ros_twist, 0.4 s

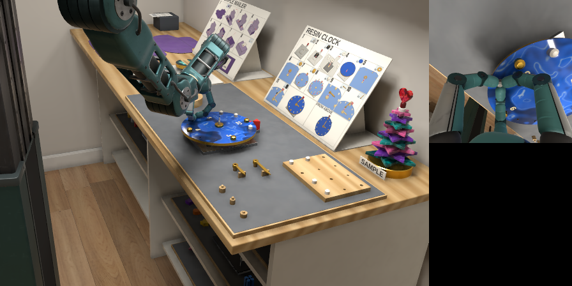R 315 465 888, -1 1 -100, 62 -78 -1, 7, tips 0 -13 136, 10 6 135, -10 6 136. Base. Camera 116 -837 1467, 18 88 -45, 98 -18 4

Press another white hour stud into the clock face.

twist: {linear: {x: -0.002, y: 0.003, z: 0.017}, angular: {x: 0.00, y: 0.00, z: 0.00}}
gripper: {position: 0.000}
thumb: {thumb_x: 0.000, thumb_y: -0.007, thumb_z: 0.004}
index: {index_x: 0.007, index_y: 0.005, index_z: 0.006}
middle: {middle_x: -0.006, middle_y: 0.005, middle_z: 0.006}
cmd_vel: {linear: {x: 0.000, y: 0.000}, angular: {z: -0.002}}
